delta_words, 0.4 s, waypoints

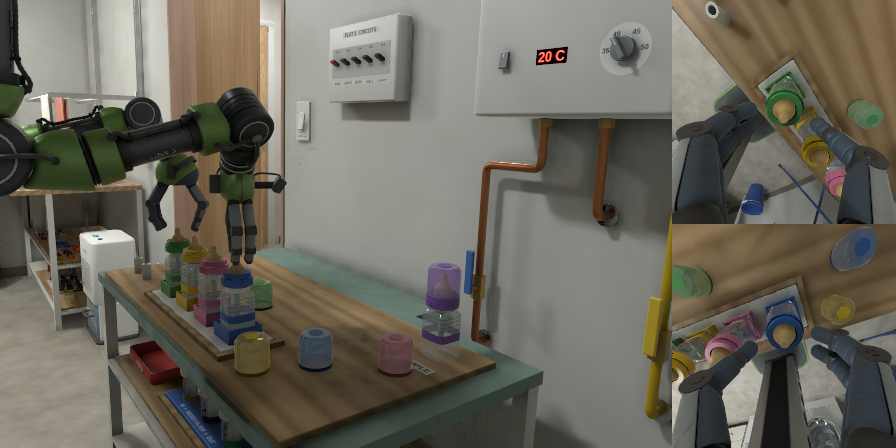R -167 218 911, 0 100 -1, 36 -1 -93, 58, tips 0 -38 145, 12 37 147, -12 38 147. L -342 219 1153, -3 100 2, 100 3 -8, 59, tips 0 38 145, 12 -37 147, -12 -38 147. Base. Camera 400, 0 18 98, 100 -2 0

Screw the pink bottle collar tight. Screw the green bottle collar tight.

R up 99 open 1t500500500i500500500m500500500 L up 99 tipaway 0 open 1t500500500i500500500m500500500 B500500500
